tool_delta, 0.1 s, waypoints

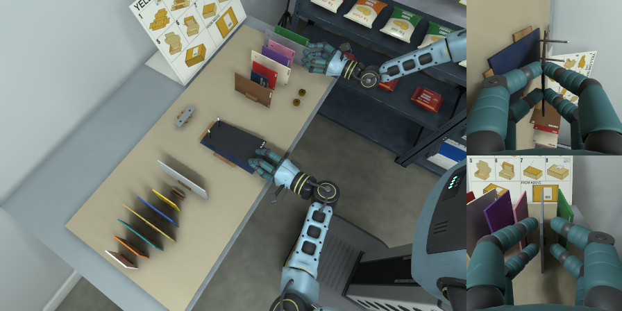R 255 752 723, -83 9 55, 55 -1 83, 13, tips 19 -14 131, 19 15 131, -19 15 131, -19 -15 131. L 61 759 330, -77 22 60, -18 -98 12, 0, tips 19 5 130, 19 -8 130, -19 -8 130, -19 5 130. Base. Camera 1674, -1 91 41, 100 1 0

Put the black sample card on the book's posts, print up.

R500500500501500501501t500500500i500500500m500500500r500500500 L500491502503500500500t500477485i500537471m500537471r500466473 B500500500
